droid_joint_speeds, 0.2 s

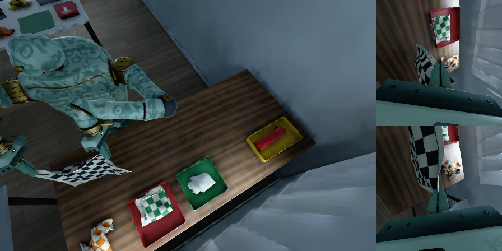R joints 140 48 -103 124 -108 83 -50, 483 -146 352, 48 21 -85, 84 16 52, 2. L joints 108 34 -65 121 132 -140 35, 483 126 349, 50 -1 -87, 86 -17 49, 2. Torso joints 256. Base. Camera 729 399 1005, -41 10 -91, 24 97 0

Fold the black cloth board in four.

[-0.02, -0.08, 0.00, -0.05, 0.00, 0.00, 0.02, 0.97, -0.07, 0.06, 0.05, 0.00, -0.03, 0.00, -0.07, 0.97, 0.000, 0.025, 0.040, 0.16]
